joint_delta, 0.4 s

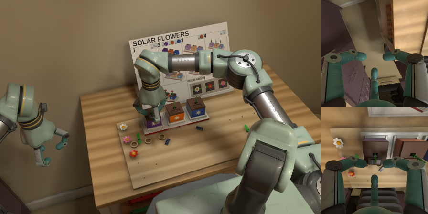R joints 103 5 -100 74 -106 103 -25, 537 29 99, -1 0 -100, -51 -86 0, 41, tips 0 -29 133, 25 14 133, -24 14 132. L joints 115 65 -103 104 -118 119 -74, 447 387 146, 0 -1 -100, 30 -95 1, 42, tips 0 29 133, 25 -14 133, -25 -14 133. Torso joints 329. Base. Camera -115 177 847, 66 -18 -73, -29 -96 -3

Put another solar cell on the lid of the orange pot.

R527503503506504533574514t500494505i510506510m489506510 L500500500500500500500501t500500501i501500500m499500500 B500500500
